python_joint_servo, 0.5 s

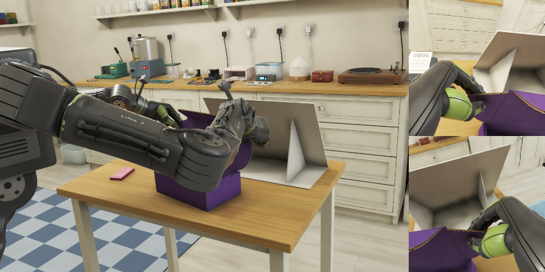R joints 57 42 -62 87 50 -38 77, 638 -133 983, 20 69 -70, 96 -27 1, 2, tips 15 37 124, 23 53 124, 6 54 126, -10 40 66, -21 39 59. L joints 51 48 -60 101 30 -47 102, 605 161 981, 33 -63 -70, -89 -46 -1, 1, tips 15 -37 125, 24 -51 125, 6 -56 126, -10 -40 66, -22 -39 59. Torso joints 473. Base. Camera -116 -925 1335, 58 76 -29, 78 -62 -8
right.servo_j([0.989, 0.729, -1.076, 1.524, 0.881, -0.666, 1.344])
right.gripper.move(0.002)
right.move_thumb(0.015, 0.037, 0.124)
right.move_index(0.023, 0.053, 0.124)
right.move_middle(0.006, 0.054, 0.126)
right.move_ring(-0.010, 0.040, 0.066)
right.move_little(-0.021, 0.039, 0.059)
left.servo_j([0.897, 0.833, -1.054, 1.768, 0.532, -0.827, 1.788])
left.gripper.move(0.001)
left.move_thumb(0.015, -0.037, 0.125)
left.move_index(0.024, -0.051, 0.125)
left.move_middle(0.006, -0.056, 0.126)
left.move_ring(-0.010, -0.040, 0.066)
left.move_little(-0.022, -0.039, 0.059)
torso.move(0.473)
base.move(0.000, 0.000, 0.000)

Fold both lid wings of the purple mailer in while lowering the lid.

right.servo_j([0.891, 0.735, -1.012, 1.640, 0.608, -0.723, 1.641])
right.gripper.move(0.000)
right.move_thumb(0.017, 0.052, 0.118)
right.move_index(0.022, 0.047, 0.122)
right.move_middle(0.005, 0.044, 0.121)
right.move_ring(-0.010, 0.040, 0.060)
right.move_little(-0.020, 0.040, 0.055)
left.servo_j([0.806, 0.802, -0.996, 1.851, 0.323, -0.946, 1.997])
left.gripper.move(0.000)
left.move_thumb(0.017, -0.053, 0.119)
left.move_index(0.022, -0.043, 0.122)
left.move_middle(0.006, -0.048, 0.122)
left.move_ring(-0.010, -0.040, 0.060)
left.move_little(-0.020, -0.039, 0.055)
